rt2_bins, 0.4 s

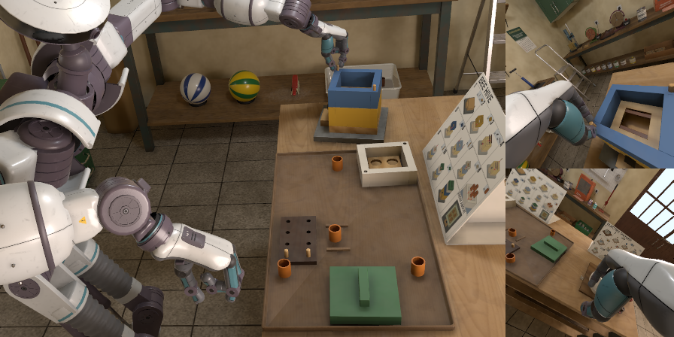R 396 -499 281, -1 0 -100, 99 -13 -1, 21, tips 21 29 153, 23 86 155, 9 55 93. L 774 544 200, 9 1 -100, -84 -53 -8, 1, tips 22 -44 153, 24 -74 155, 9 -56 79. Base. Camera 516 -1236 1054, -3 82 -57, 99 -4 -10

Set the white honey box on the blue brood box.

0 128 128 128 128 128 128 211 128 128 128 128 128 128 128 128 128 128 128 132 128 128 128 238 128 130 128 128 128 128 128 129 137 128 128 128
